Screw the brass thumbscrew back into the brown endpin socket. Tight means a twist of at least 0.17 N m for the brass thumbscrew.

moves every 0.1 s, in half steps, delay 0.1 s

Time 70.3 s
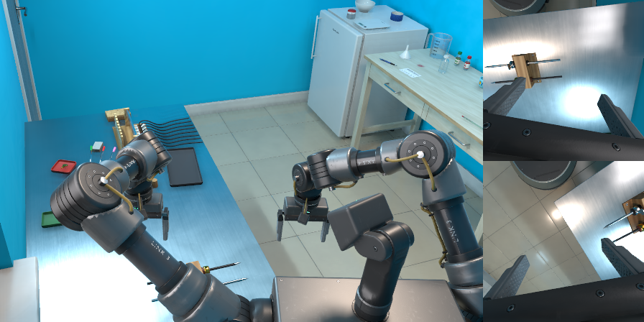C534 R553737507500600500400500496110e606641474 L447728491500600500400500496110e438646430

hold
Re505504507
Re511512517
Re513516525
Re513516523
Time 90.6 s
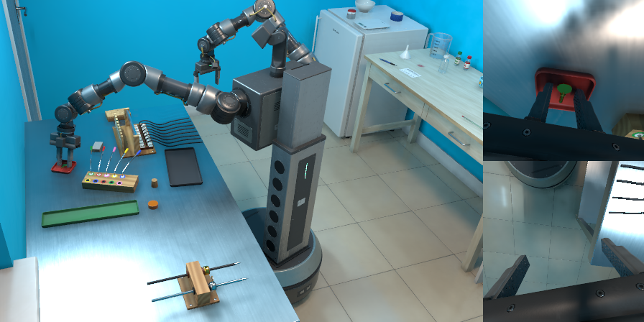C534 R467770802500600500425500434110e528677815 L333800666492594468597500478033e402711703

hold
hold
hold
hold
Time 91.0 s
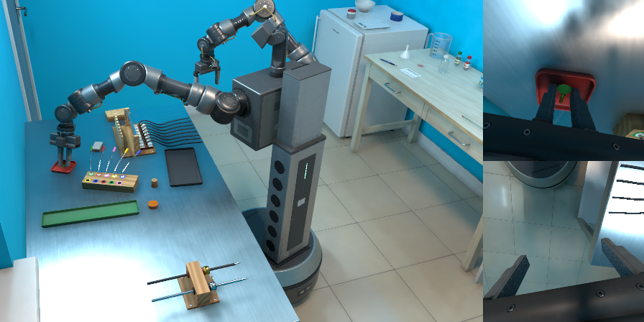C534 R467770802500600500425500434110e528677815 L332800667492594468597500477021e402711703

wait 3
L503480497
L506458494502500499500
L514434486502498499500
L524418477504490499500
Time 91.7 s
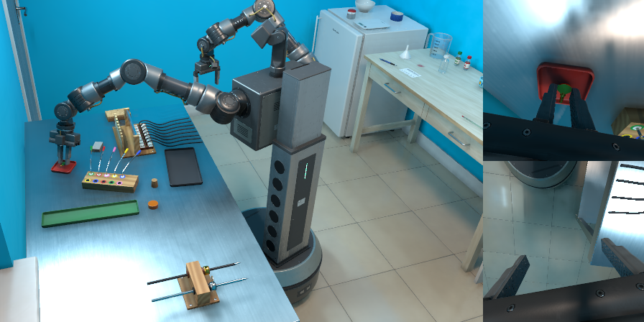C534 R467770802500600500425500434110e528677815 L333796666492594468597500477021e404708703

L535416462510462499500
L547426447518434498500
L551444441523422500500
L551458441523422505500
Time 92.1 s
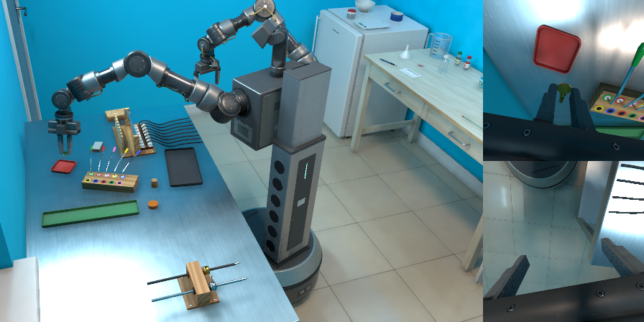C534 R467770802500600500425500434110e528677815 L340778658500597475600501504021e409696693

L553466441522422507500
L554470442520422510500
L556478442519422512500
L555482440516422515500
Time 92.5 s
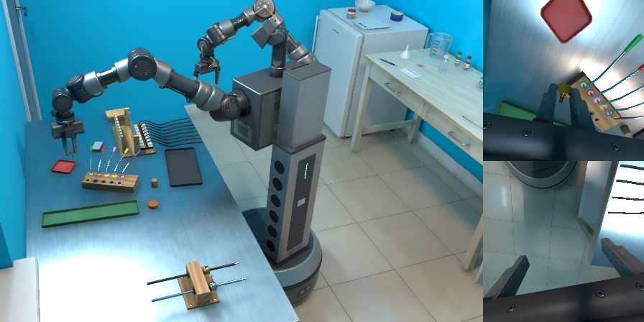C534 R467770802500600500425500434110e528677815 L351771645504600494581501559021e417688674

L555486440513422519500e577464407
L555488440509422520500
L559490439507422521500
L556492437504422522500
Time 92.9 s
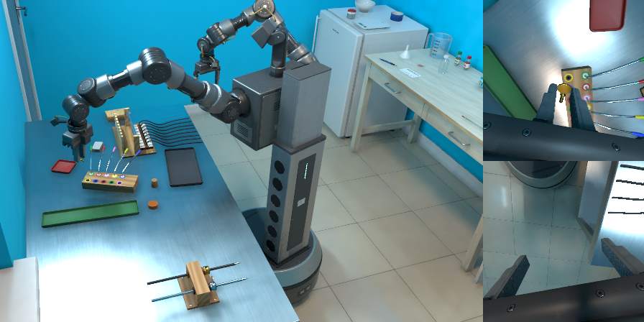C534 R467770802500600500425500434110e528677815 L363768632490599504533500594021e434680654

L556496437499422522500
L556498437497422522500
L558500437493422522500
L560502436490422520500
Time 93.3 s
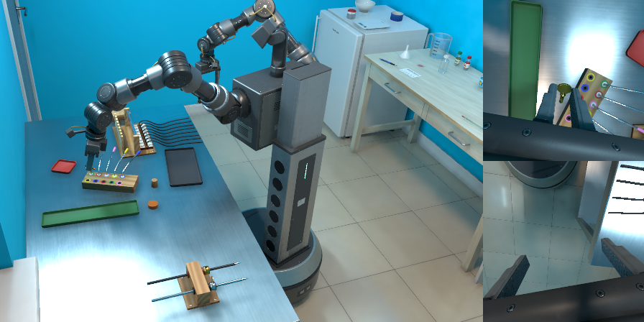C534 R467770802500600500425500434110e528677815 L375767618473596494475499597021e453676640

L559504434487422517500
L559506434485422516500
L560508432481422513500
L564510430479422512500
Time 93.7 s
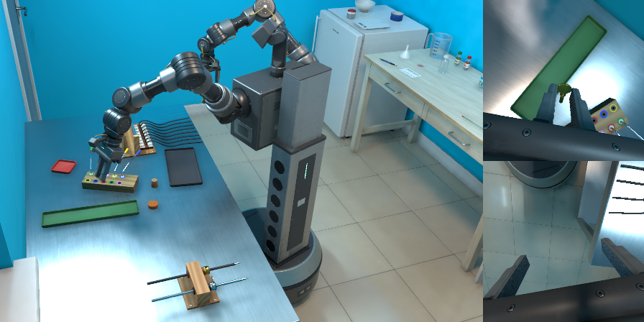C534 R467770802500600500425500434110e528677815 L389768604471590468425499566021e463675636

L565514428477422508500
L567516425478422504500
L562518429479430501500
L554518438480442499500
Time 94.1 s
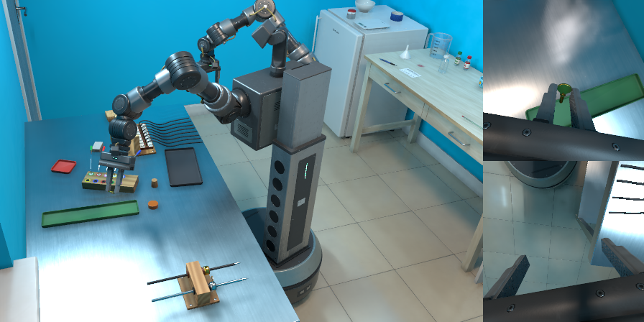C534 R467770802500600500425500434110e528677815 L403771588492582443401500513021e457676638

L543514453487456498500
L531510468491472499500
L517506483495486498500
L505502496
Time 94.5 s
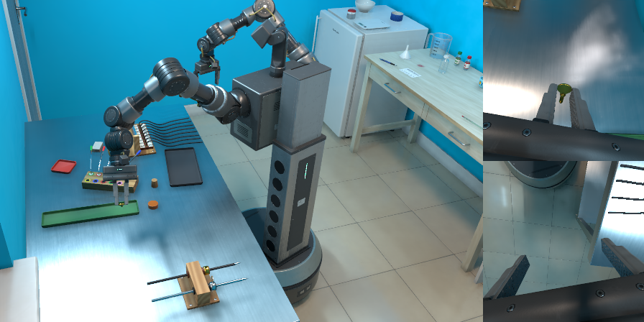C534 R467770802500600500425500434110e528677815 L413774577513575435402500480021e448682637

hold
hold
B500500501
B500500509
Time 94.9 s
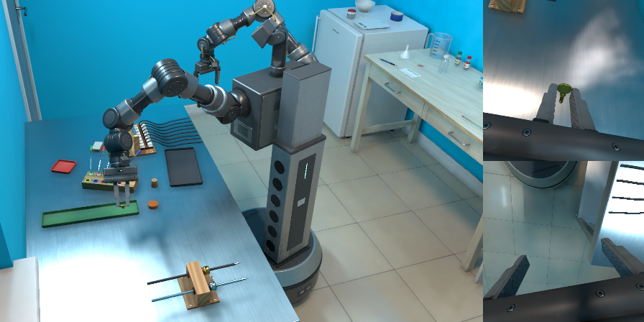C534 R467770802500600500425500434110e528677815 L413775577515574435402500478021e447683637

B500500524
R499500498 L501500497 B500500541
L502502495 B500500554
L503502497 B500500562
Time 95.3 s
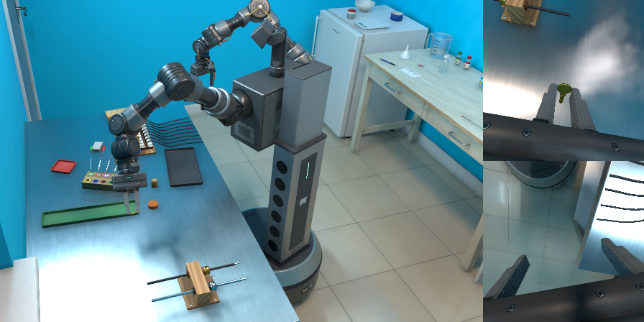C534 R460770794500600500431500428110e522677813 L427774565521574436405500469021e453683630

R499500498 L504500499 B500500567
R500500500 B500500567
B500500561
B500500551
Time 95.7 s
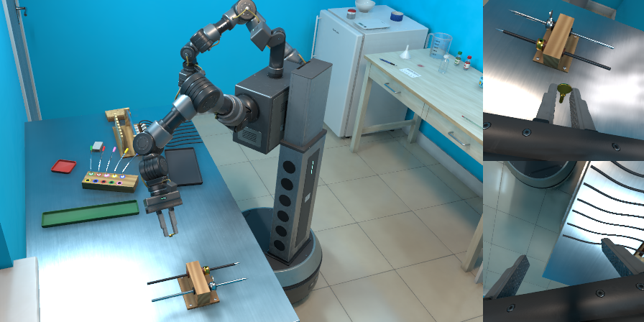C534 R449770774500600500447500415110e506677805 L463775543533575442413500451021e475683613

L499498503 B500500537
R501500504 B500500521
L497496503
R499500504 L495498504
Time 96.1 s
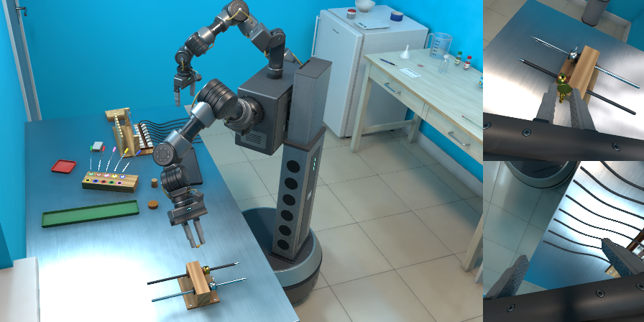C534 R445770763500600500455500411110e497677799 L481775535538575445418500443021e489683604

hold
hold
L502500499
hold
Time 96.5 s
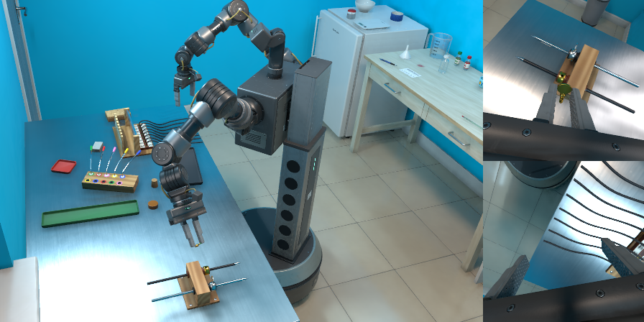C534 R445770764500600500455500411110e497677799 L480775535538574445418500443021e488683604

hold
L506502494492500494500
L512506485483500489500
L515510482477500483500
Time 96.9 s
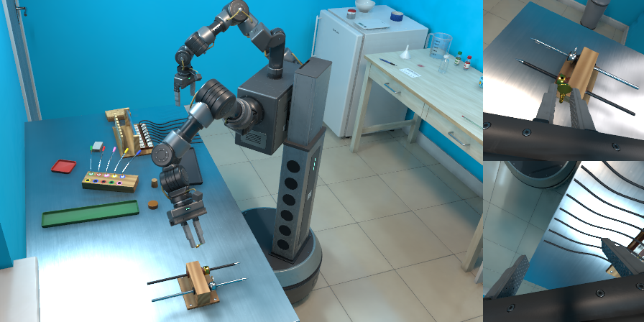C534 R445770764500600500455500411110e497677799 L481775534540571442418500443021e487683604

L516508479471500479500
L516508479468500475500
L515508482466500476500
L513508483466500476500e423564498
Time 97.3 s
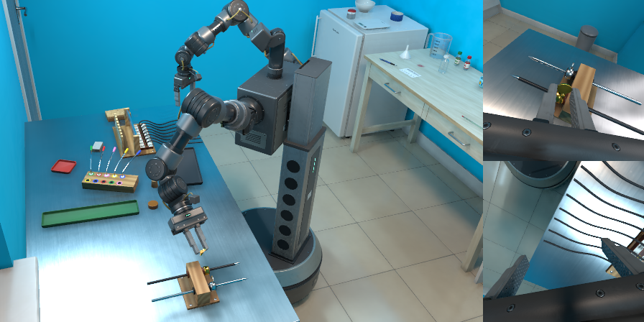C534 R445770764500600500455500411110e497677799 L484777530550550429418501443021e476691602

L512508485468500475500e415572505
L510510488471502479500e429572504
L510514492477502483500e449566501
L509512495486500490500e470546500
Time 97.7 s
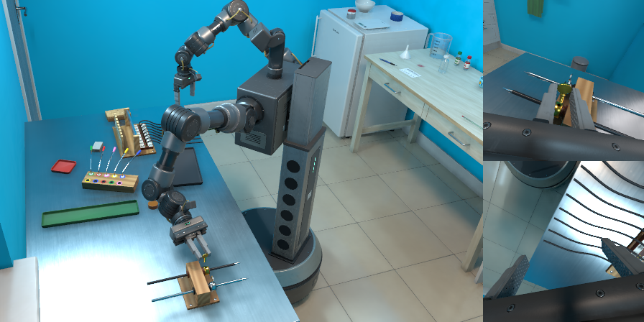C534 R445770764500600500455500411110e497677799 L486779527556524420418502443021e460705603

L505510496e483528500
hold
L500500500500500500500
hold
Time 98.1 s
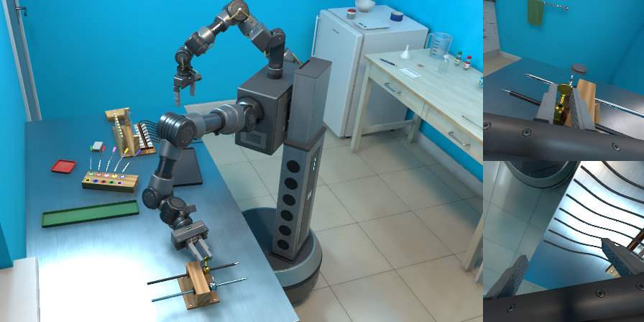C534 R445770764500600500455500411110e497677799 L487781526557519420418502443021e456712603

hold
L500506500
L498510501e489510504
L498510501e485514505
L500506500e489506506
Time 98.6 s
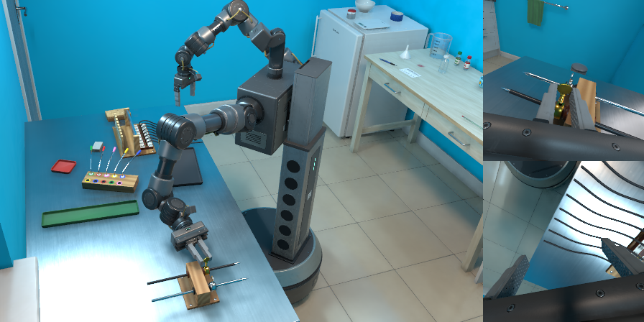C534 R445770764500600500455500411110e497677799 L487782526557519420418502443021e455713603

L501504502
L501502502
L500502500
L500504500
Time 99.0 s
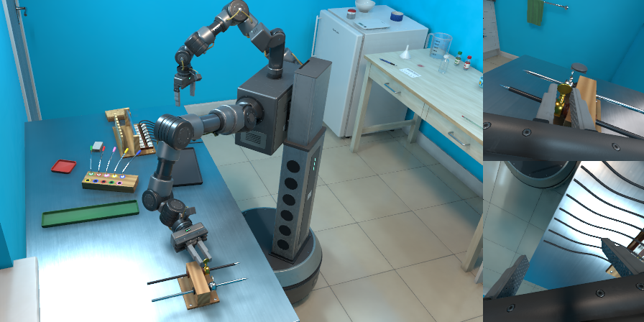C534 R445770764500600500455500411110e497677799 L487783526556518420418502443021e453714603

hold
hold
hold
L500500500
hold
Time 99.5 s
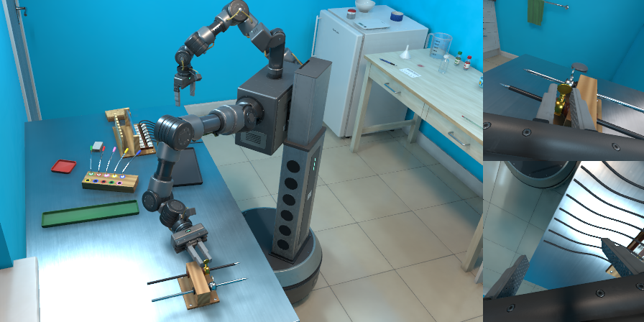C534 R445770764500600500455500411110e497677799 L487784526557519420418502443021e454715603

L501502502500506500500
L501502502500512500500
L501502502500516500500
L499502503500520500500
